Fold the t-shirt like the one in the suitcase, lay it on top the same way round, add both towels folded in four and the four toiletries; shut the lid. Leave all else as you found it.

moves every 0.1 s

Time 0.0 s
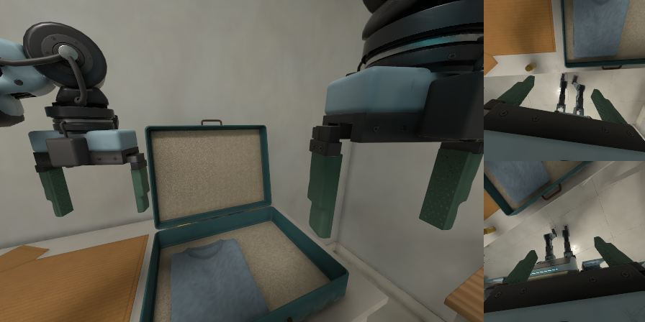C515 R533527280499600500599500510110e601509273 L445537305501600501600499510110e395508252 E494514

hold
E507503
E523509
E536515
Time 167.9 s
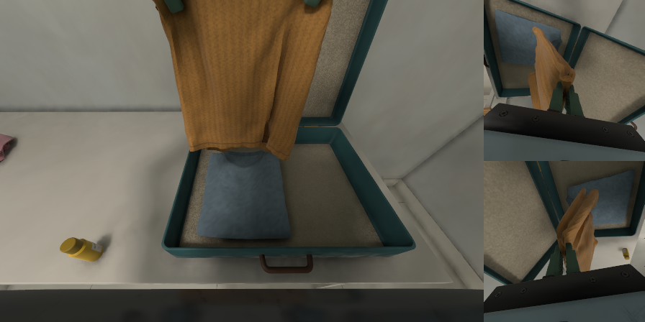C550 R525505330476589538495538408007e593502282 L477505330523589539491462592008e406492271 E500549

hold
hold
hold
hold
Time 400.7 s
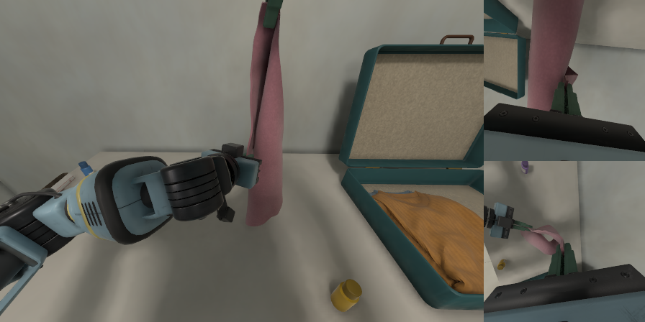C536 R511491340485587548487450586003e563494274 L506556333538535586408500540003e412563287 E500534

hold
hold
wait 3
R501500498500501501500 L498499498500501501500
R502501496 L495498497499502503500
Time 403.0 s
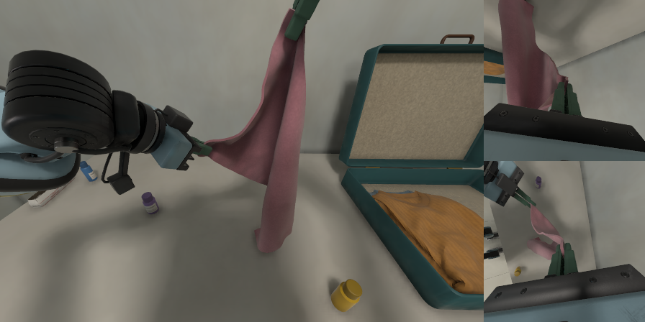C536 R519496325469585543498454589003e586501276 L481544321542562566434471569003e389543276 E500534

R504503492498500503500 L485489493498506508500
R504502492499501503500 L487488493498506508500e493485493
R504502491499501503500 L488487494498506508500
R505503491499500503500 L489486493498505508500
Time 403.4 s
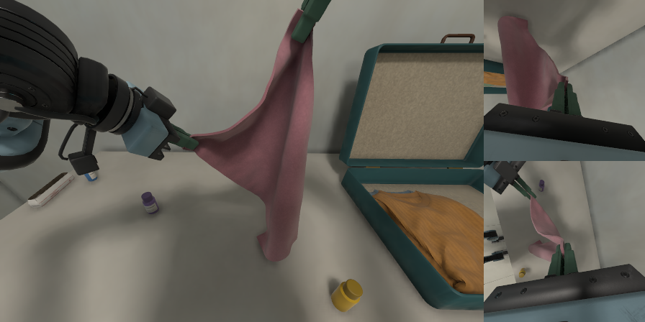C536 R521496321466584542500456590003e591503276 L476538318540568561444466575003e386537273 E500534

R505503492499500503500 L489485493498505507500
R504503492499500503500 L490485493498506507500
R504503491499501503500 L490484494498506508500
R504503491498501503500 L490484494498506508500
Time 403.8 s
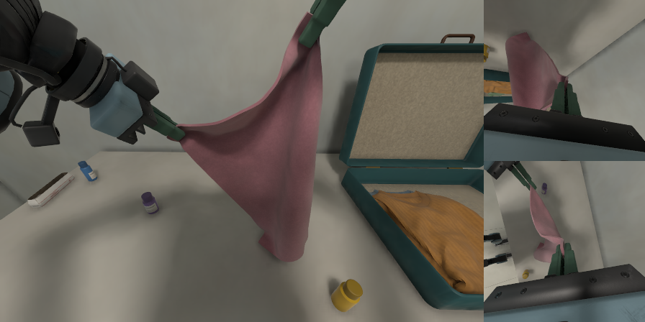C536 R522498317462583541503457590003e595505275 L471531315537574556455462581003e386532272 E500534

R505503492498500503500 L492483493498506507500
R504503492499500503500 L493483493498505508500
R504503492499500504500 L494482493498505508500
R505503491499500504500 L495482493498506508500
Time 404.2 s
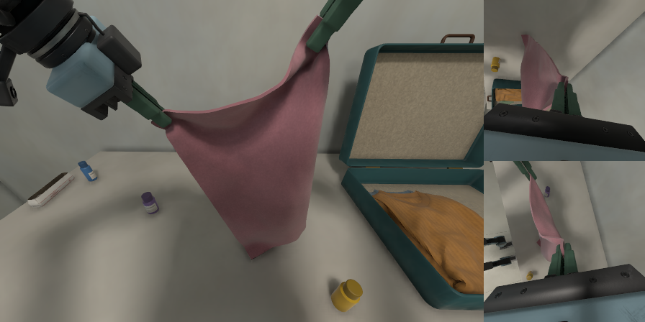C536 R524499314459582540505458591003e600507275 L468524312534579551464461585003e388526272 E500534

R505503491499501503500 L497482493498506508500
R504503492499501503500 L497482493499506508500
R504503492499500503500 L497481493499506507500e505479495
R504503491498500503500 L497481493498505507500e504474491
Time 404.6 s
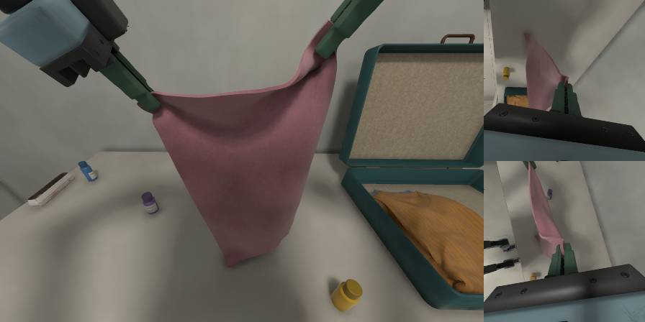C536 R526501310454580539507460591003e604510274 L467516309529584546478459589003e391519272 E500534

R504502491498500503500 L497480493498505507500e506474491
R505503492499501503500 L497480493498506508500e508476492
R505503492499500503500 L497479493498506508500e510478494
R504503492499500503500 L498480494498505507500e512482497
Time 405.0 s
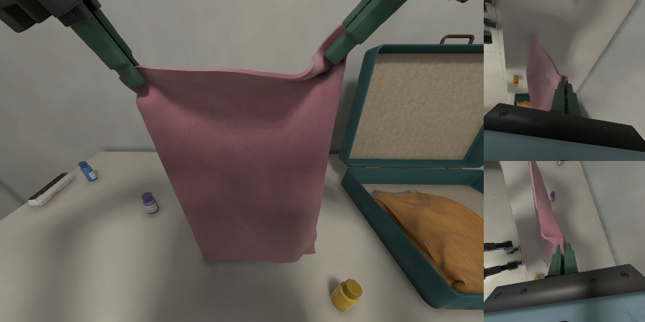C536 R528502307451579537509462592003e608512272 L466507306522588541490460591003e395508269 E500534

R503502493499500503500 L499484495499504506500
R502501495 L499488497499503505500
L499493498
hold
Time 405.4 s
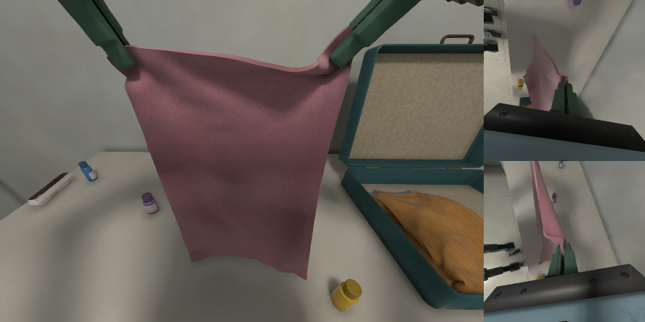C536 R529503305449578537510463592003e610514272 L465503305519590539495461592003e398504268 E500534

R500500500 L499500500500501500500
hold
hold
R500500500500501501500
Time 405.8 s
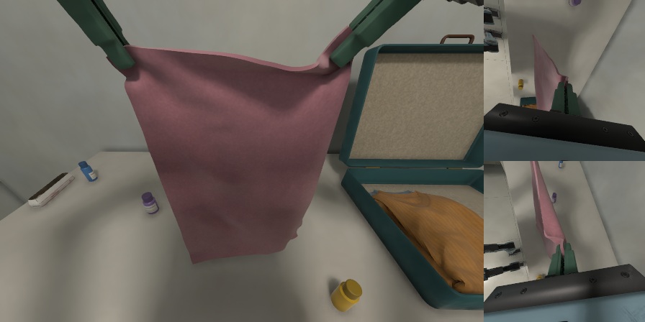C536 R529503305449578537510463592003e610514272 L465503305519590539496461592003e398504268 E500534

hold
hold
hold
hold
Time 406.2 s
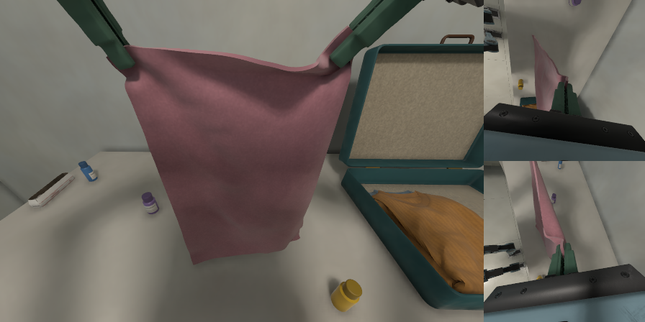C536 R529503305449578537511463592003e611514272 L465503305519590539496461592003e398504268 E500534

hold
hold
hold
hold
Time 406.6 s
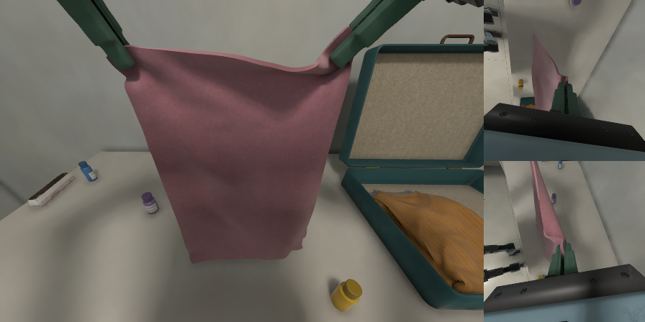C536 R529503305449578537511463592003e611514272 L465503305519590539496461592003e398504268 E500534

hold
hold
hold
hold
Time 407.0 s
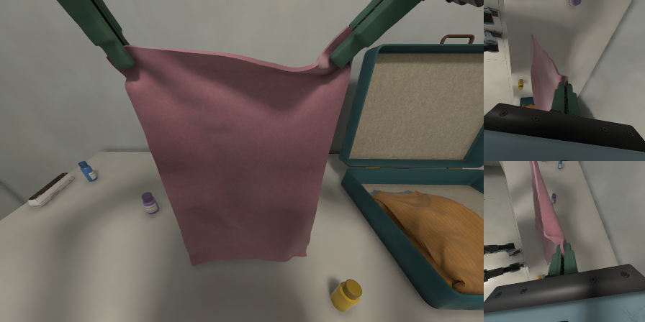C536 R529503305449578537511463592003e611514272 L465503305519590539496461592003e398504268 E500534

hold
hold
hold
hold
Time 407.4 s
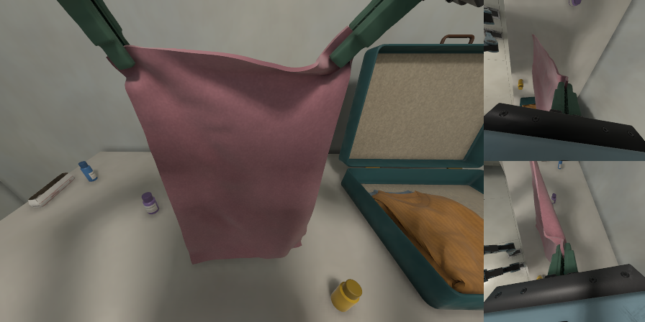C536 R529503305449578537511463592003e611514272 L465503305519590539496461592003e398504268 E500534

hold
hold
hold
hold
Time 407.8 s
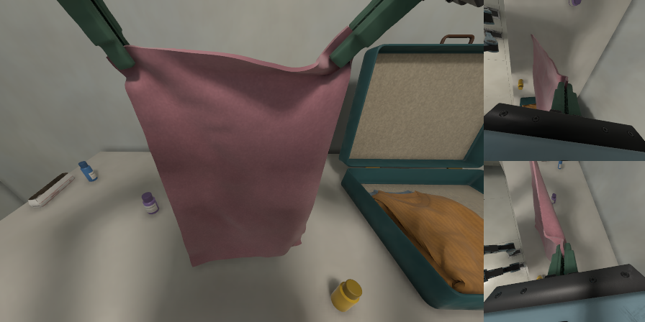C536 R529503305449578537511463592003e611514272 L465503305519590539496461592003e398504268 E500534

hold
hold
hold
hold
hold
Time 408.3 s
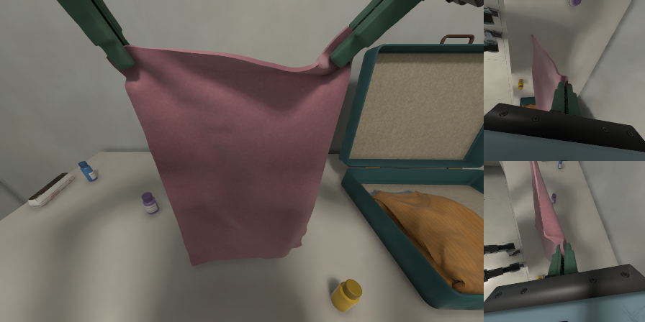C536 R529503305449578537511463592003e611514272 L465503305519590539496461592003e398504268 E500534

hold
hold
hold
hold
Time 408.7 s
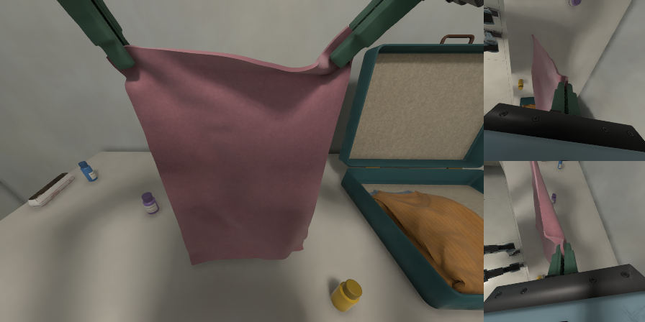C536 R529503305449578537511463592003e611514272 L465503305519590539496461592003e398504268 E500534

hold
hold
hold
hold
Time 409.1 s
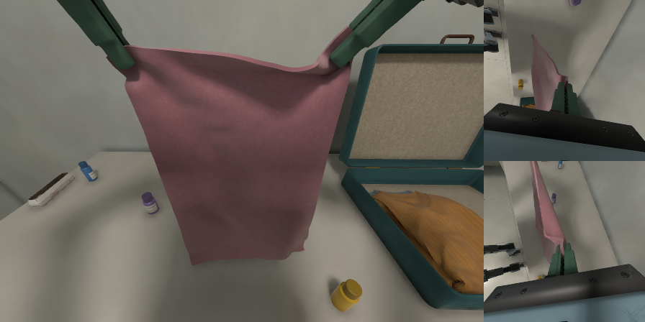C536 R529503305449578537511463592003e611514272 L465503305519590539496461592003e398504268 E500534

hold
hold
hold
hold
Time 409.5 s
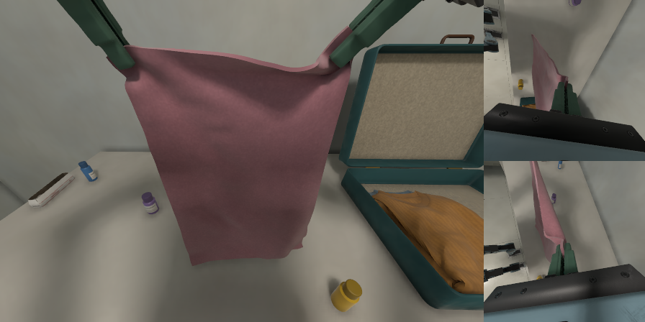C536 R529503305449578537511463592003e611514272 L465503305519590539496461592003e398504268 E500534

hold
hold
hold
hold
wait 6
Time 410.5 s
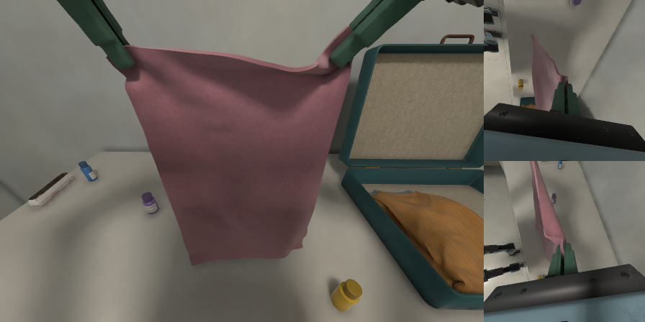C536 R529503305449578537511463592003e611514272 L465503305519590539496461592003e398504268 E500534

hold
hold
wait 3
R493500497499500500500 L493500497
R485501493 L484501494
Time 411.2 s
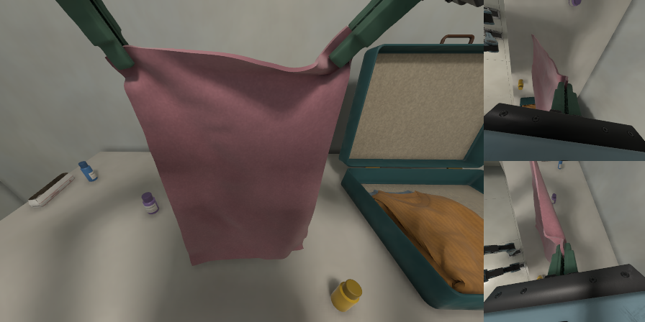C536 R528503305449578537511463592003e610514272 L464503304519590539496461592003e397504268 E500534

R476501490 L475501490499500500500
R472501489499500500500 L471502489498500500500
R472503491498499500500 L472503490e478504484
R475504494e489488500 L475504493498501500500e478502481
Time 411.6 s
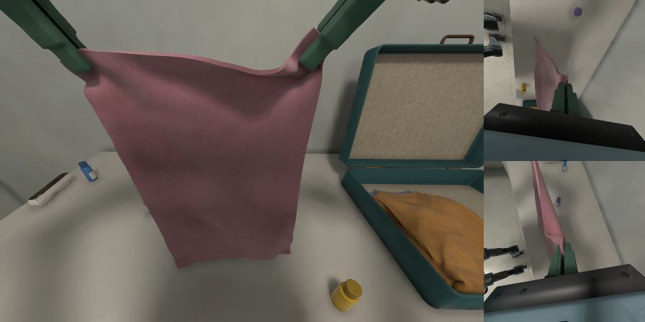C536 R518503301449578536510464593003e604510274 L455504301519591538495462593003e389507263 E500534

R479504496499500500500e495482492 L479504495e483503485
R483504496499500500500e498482489 L482505497498500500500
R486506498498499500500e498487492 L485506498
R489507500e498492496 L488508500
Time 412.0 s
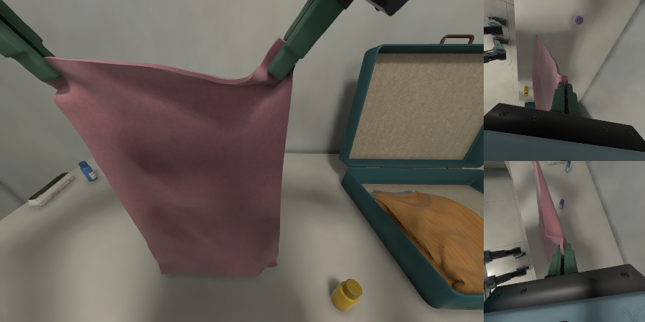C536 R509506299449579533509466594003e602503271 L445506299520591536495465593003e383509258 E500534

R492509502e499497499 L491509502499500501500
R495511504499500500500e501501500 L495511503
R499516507 L498516507499500500500
R500519511 L500520511
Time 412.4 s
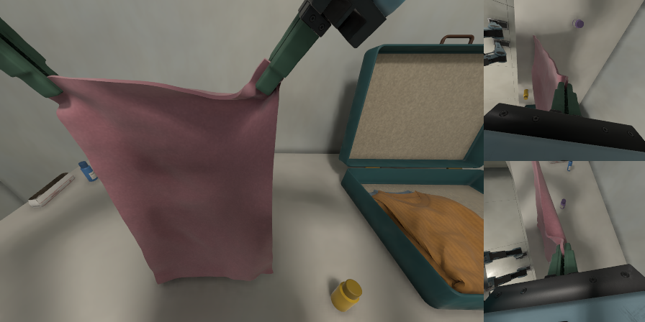C536 R506510300449580532508467594003e602504271 L442510300519592535496465594003e380513257 E500534

R501519515 L501518514
R501516516 L500515516
R500513517 L500513517500501500500
R500511518 L500512518
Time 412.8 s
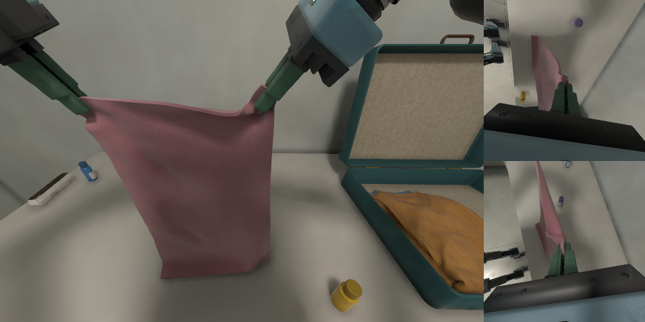C536 R507518307449580532508467594003e602508274 L442518307519592534496466594003e379517259 E500534

R500512519 L500512519
R500512520 L500512520
R500512520 L500512519
R500512519 L501512519
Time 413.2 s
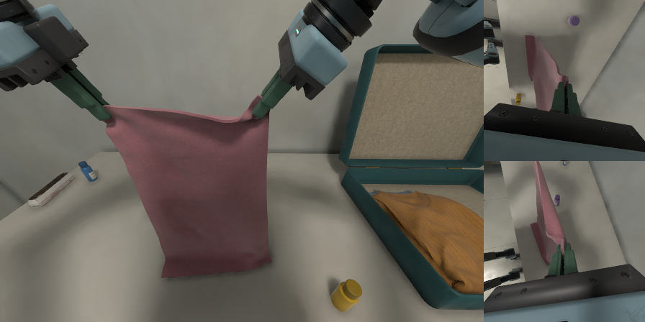C536 R506523315449580532508467594003e601512276 L442523315519592534496466594003e380520262 E500534

R500513517 L501513518
R501513517 L500513517
R501514517 L500514516
R500515517 L500514516
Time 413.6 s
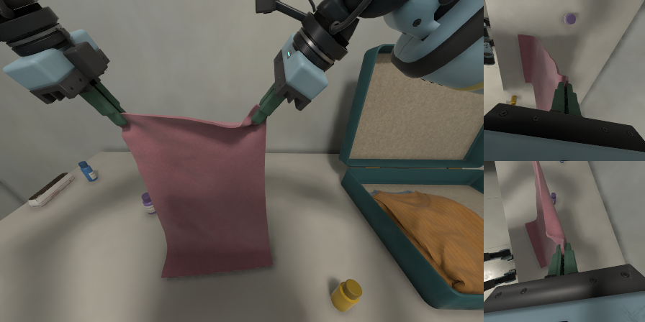C536 R507528322449580532508467594003e601516279 L442528322519592534496466594003e381523265 E500534

R500514517 L500515516
R500515516 L500515516
R500515516 L500515516e502505504
R500515516 L500515516e502503503
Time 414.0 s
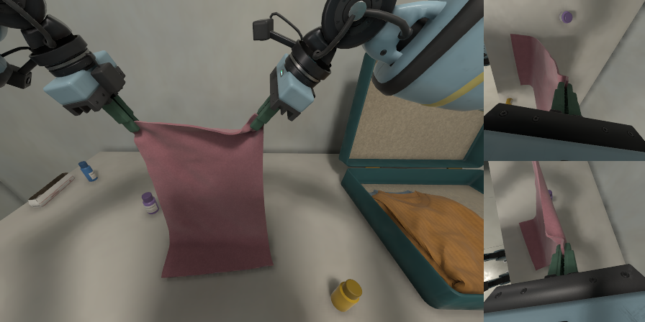C536 R506535329449580532508467594003e599520281 L442535329519592534496466594003e382525267 E500534

R500515516 L500515516
R501516516 L500515516
R501515516 L500515516
R500515516 L500516515
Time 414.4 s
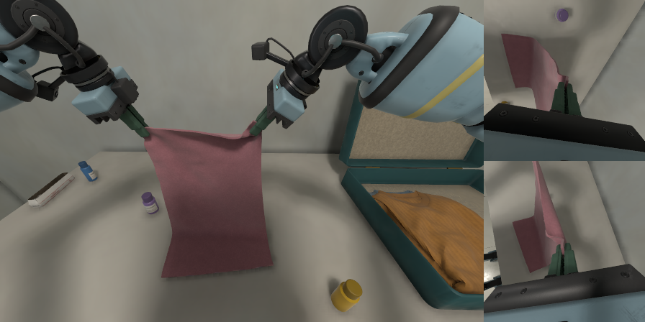C536 R507542337449580532508467594003e598523283 L442542337519592534496466594003e384528269 E500534

R500516515 L500516515
R500516515 L500516515
R500516516 L500515515
R500515516 L500516516
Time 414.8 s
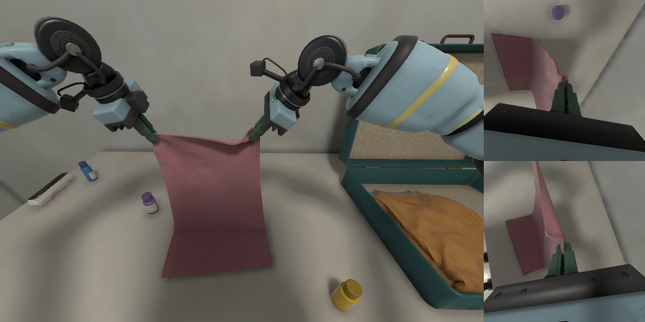C536 R506549344449580532508467594003e596527285 L442549343519592534496466594003e386531272 E500534

R501516516501501500500 L500516516501500500500
R500516516 L500515516
R500515515 L500515515501500500500
R500516515501500500500 L500516515501500500500
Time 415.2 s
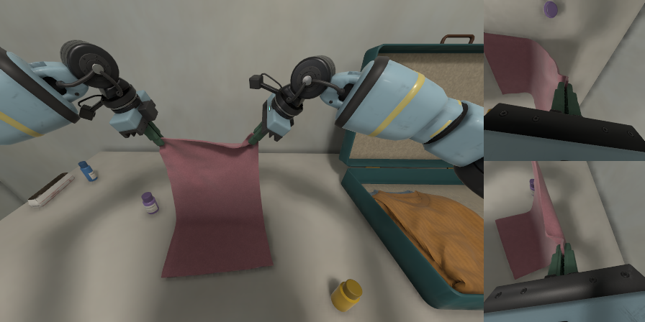C536 R506555350449580533508466594003e594531287 L442555350519592535496465594003e388534274 E500534

R501516516 L500517515501500500500
R500516515501501501500 L500516515
R500516515e496505502 L500516515501500500500
R500516515e495505502 L500516515
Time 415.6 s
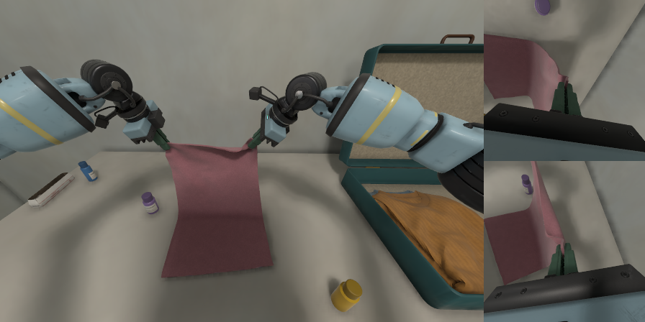C536 R506562356449579535509465593003e592535288 L442562356519591536495464593003e390537276 E500534

R500516515501500500500 L500516515501500500500
R500517515 L501517515
R500515515501501500500 L501515515502500500500
R501516515 L500516514
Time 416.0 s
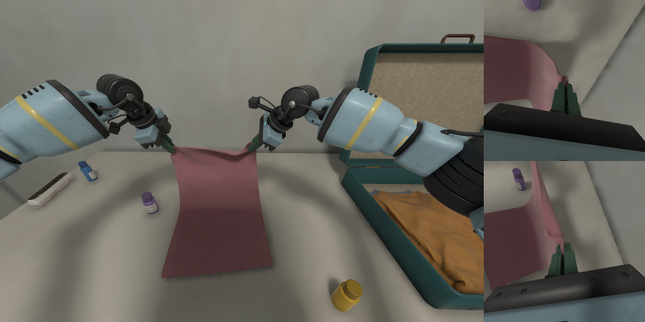C536 R506570363449578536509464593003e588538290 L442569363519590538495462592003e393540279 E500534

R501513512 L500513511
R500509508501500500500 L500509508
R500505504 L499505504
L500502501
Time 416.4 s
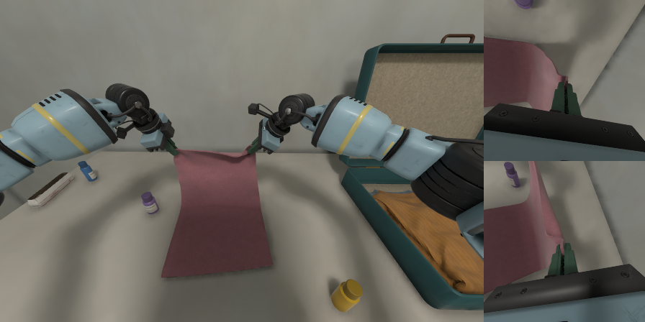C536 R506574367449578536509463592003e586541291 L442574367519590539495462592003e395542280 E500534

hold
hold
hold
hold
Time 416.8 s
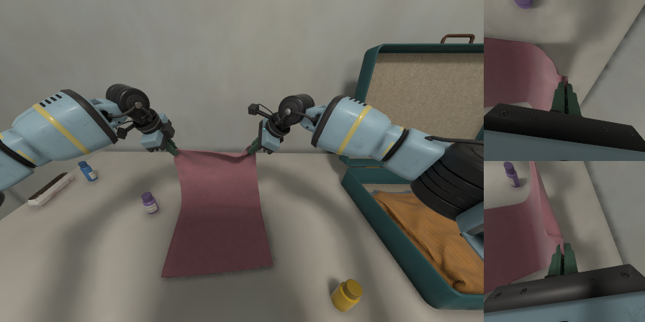C536 R506574367449578537509463592003e586541291 L442574367519590539495462592003e395542280 E500534

hold
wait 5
R501501498 L500501496501500500500
R502502495 L501502490
R503504491501499499500 L501504484501500500500
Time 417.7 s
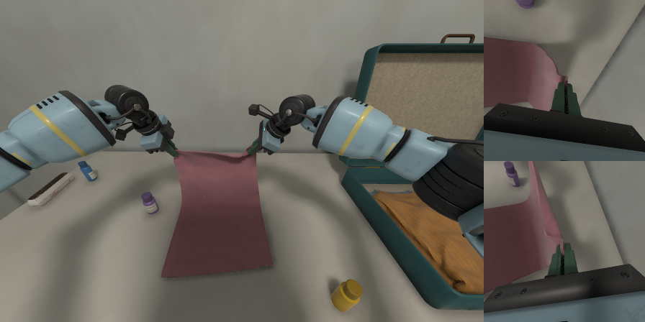C536 R507574367449578537510463592003e588541290 L442574366519590539495461592003e393542279 E500534

R503505488502498498500 L501505481
R503506487 L501506480501500500500
R503507488501499499500 L501507480501500500500
R503509488502498499500 L501509481501500500500
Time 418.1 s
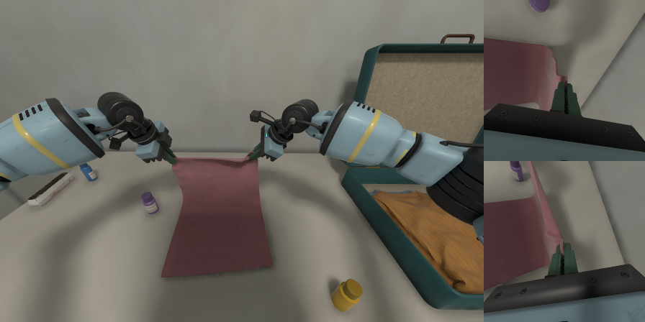C536 R508577361450578537507460592003e593541289 L443577357519589541495459591003e386544275 E500534

R503509487502498499500 L501509482501500500500
R503510486502498499500 L502510483501500500500
R502512486502498498500 L502511484501500500500
R502514486502498498500 L501514484501499499500
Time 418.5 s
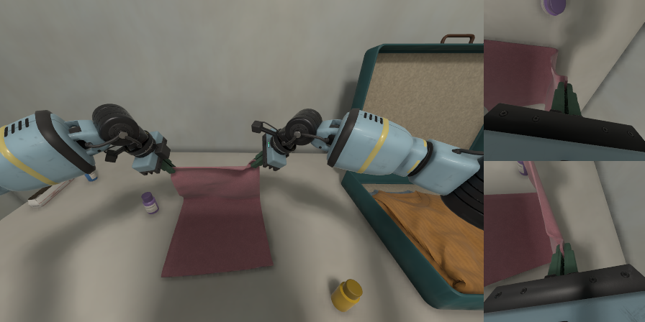C536 R509581355450578538503457590003e598543287 L444581350519588543494458590003e382547270 E500534

R502515486502498498500 L501515485501499499500
R502516485502498498500 L501515485502500500500
R501516485502498498500 L501515485
R501516485502498499500 L501516486501499500500
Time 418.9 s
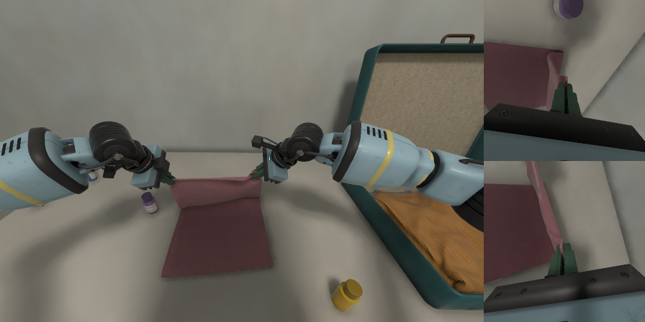C536 R510587350451578539500455589003e602545285 L444587344519587545493456589003e378550266 E500534

R501516485502498499500 L500516486501499499500
R502517485502498498500 L501516485501499499500
R502516485502498498500 L501515485502499500500
R501515485502498498500 L501515484
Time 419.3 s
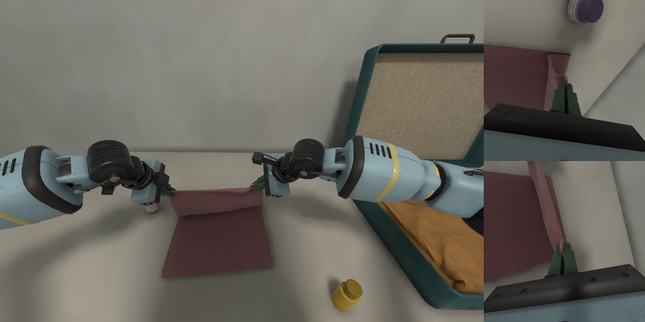C536 R510595342451577540496452588003e605549283 L445595337519586547491454588003e375553263 E500534

R501514485502498498500e507502496 L501514484502500500500
R502514485502498498500 L501514484
R502514485502498498500 L501514484501499499500
R502515485502497498500 L501514484501499499500
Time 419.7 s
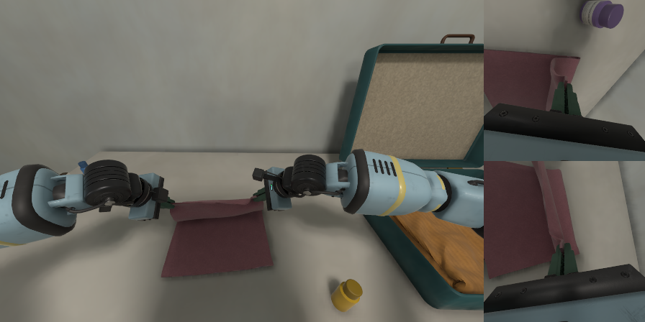C536 R511601335452578541492450586003e608550282 L445601330519585548490453587003e372556259 E500534

R502514485503497498500 L501514485502499500500
R502514484503498498500 L501514484502499500500
R502513484502498498500 L501513484
R502513484502498498500 L501513484501500499500
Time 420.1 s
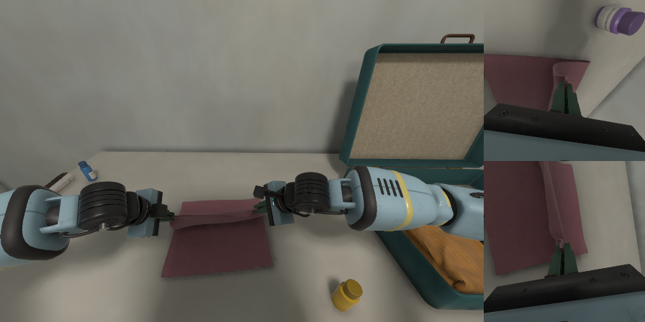C536 R512607328452577542488447584003e610554280 L446607323519584550489451586003e370558255 E500534

R502514484502498498500 L501513484502499499500
R502514483502498498500e504517494 L501513483502499500500
R502513483502498498500e505524492 L501512483
R502512483502498498500e504524492 L501511483501500500500
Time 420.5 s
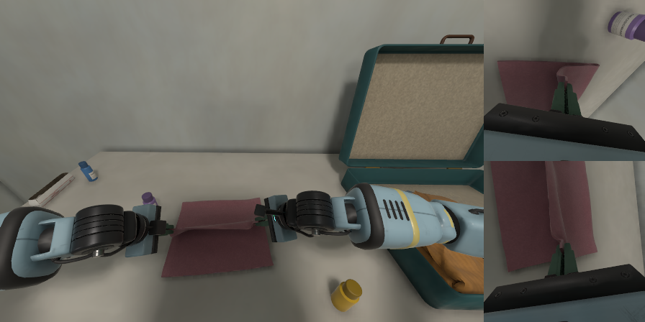C536 R512613321453577542484445582003e613561278 L447613316519583552488449585003e368561252 E500534

R502513483502498498500e505523491 L501512482501499499500
R501512483502498498500e504522491 L501511482
R501512483e503522490 L501511483501499500500
R502509486501499499500e503518491 L501509486
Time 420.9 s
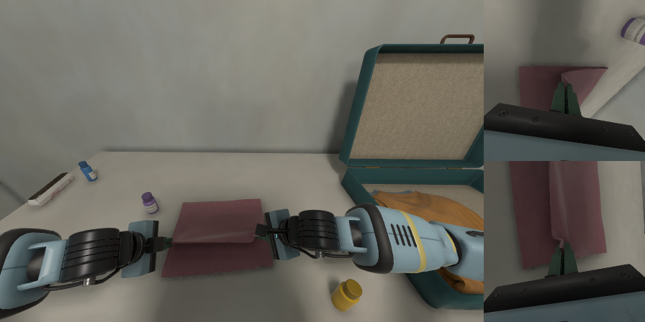C536 R513618314453577543481444580003e614571274 L447618309519582554487448584003e367564249 E500534

R502506490501499499500e502512493 L501506490501500500500
R501504495
L500501498
hold
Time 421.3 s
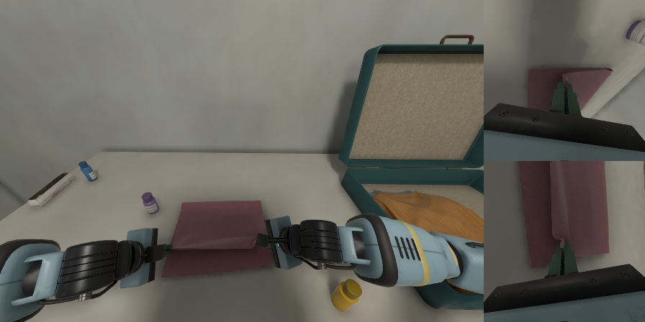C536 R513620311453577543480443580003e615574272 L448620306519582554487447584003e366565248 E500534

hold
R500501498501499499500 L500501499501500500500
R501503496e501508496 L500502496
R501504493501499499500e501513494 L500504493501499500500
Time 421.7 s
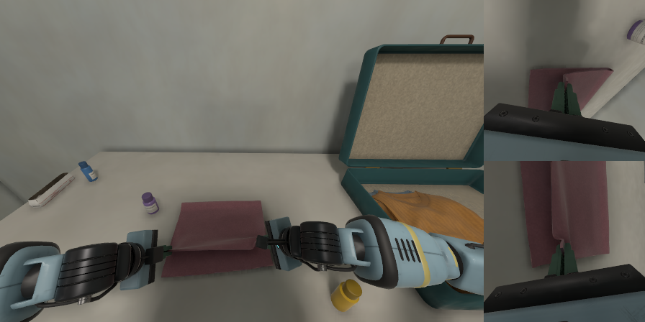C536 R513620310453577543479443579003e615576271 L448620305519582555487447584003e366565247 E500534

R501505491502499499500e501513493 L501505492502499500500
R501506491502499499500e501512493 L501505491
R501506491502499499500e501511492 L500505491502499500500
R501507491502498499500e501511492 L500506491
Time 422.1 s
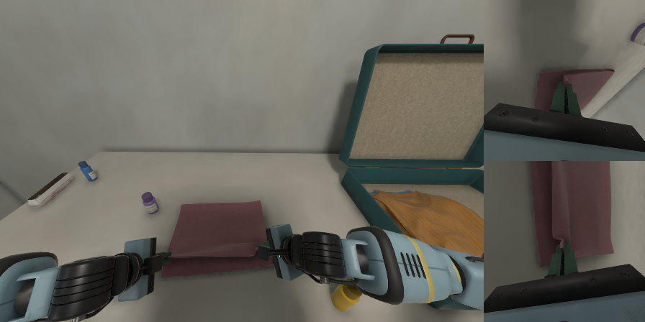C536 R514622307454577544477441578003e615581268 L448622302518580556486445583003e366566246 E500534

R501506491502498499500e501511492 L501506491501499500500
R501505493502499499500e500511493 L501505493
R500503495e499509495 L501503495501500500500
R500502497e499505497 L500502497
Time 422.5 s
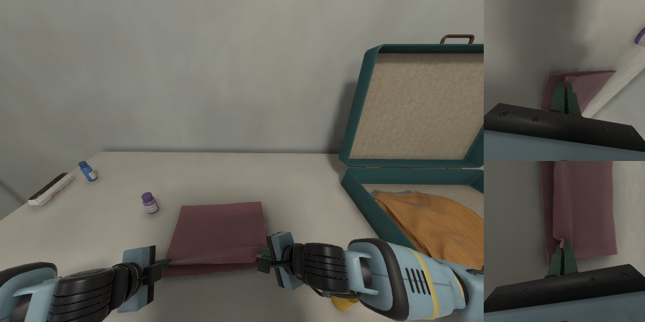C536 R514625304454576546475439576003e616585265 L448625299518580558485444582003e366568245 E500534

Re499502499
hold
hold
R500500500500500499519 L500499500500499500519
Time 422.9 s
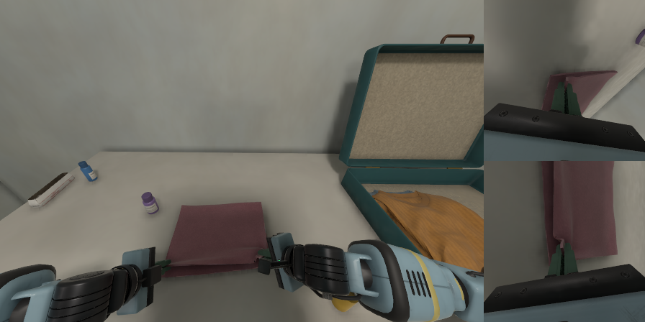C536 R514625303454576546475439576004e615586265 L448625298518580558485444582003e366568244 E500534

hold
hold
hold
hold
hold
